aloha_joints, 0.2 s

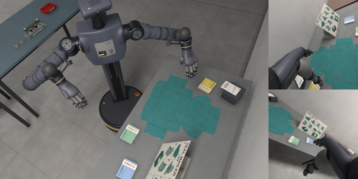R joints 65 58 -32 124 83 -89 22, 461 -210 374, 7 5 -100, 82 57 8, 96, tips 15 -12 123, 21 106 124, 4 106 125, -13 107 122, -28 104 102. L joints 5 68 31 121 73 -97 18, 421 443 327, 0 0 -100, -100 0 0, 96, tips 15 12 123, 21 -106 124, 4 -106 125, -13 -107 122, -28 -104 102. Torso joints 748. Base. Camera 1110 32 1255, -57 7 -82, 25 96 -10
[0.087, 1.183, 0.548, 2.108, 1.267, -1.698, 0.312, 1.00, 0.015, 0.012, 0.123, 0.021, -0.106, 0.124, 0.004, -0.106, 0.125, -0.013, -0.107, 0.122, -0.028, -0.104, 0.102, 1.140, 1.014, -0.550, 2.168, 1.444, -1.560, 0.384, 1.00, 0.015, -0.012, 0.123, 0.021, 0.106, 0.124, 0.004, 0.106, 0.125, -0.013, 0.107, 0.122, -0.028, 0.104, 0.102, 0.748, 0.000, 0.000, 0.000]

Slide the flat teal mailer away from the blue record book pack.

[0.087, 1.183, 0.549, 2.108, 1.267, -1.698, 0.312, 1.00, 0.015, 0.012, 0.123, 0.021, -0.106, 0.124, 0.004, -0.106, 0.125, -0.013, -0.107, 0.122, -0.028, -0.104, 0.102, 1.140, 1.014, -0.550, 2.169, 1.444, -1.560, 0.384, 1.00, 0.015, -0.012, 0.123, 0.021, 0.106, 0.124, 0.004, 0.106, 0.125, -0.013, 0.107, 0.122, -0.028, 0.104, 0.102, 0.748, 0.000, 0.000, 0.115]
